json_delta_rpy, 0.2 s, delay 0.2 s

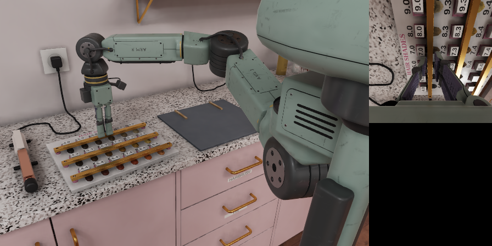R 795 152 50, -1 0 -100, -100 0 1, 18. Base. Camera 0 416 476, 73 -52 -45, -58 -82 1

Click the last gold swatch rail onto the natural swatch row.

{"arm": {"position": {"x": 0.0, "y": 0.0, "z": -2.9}}}
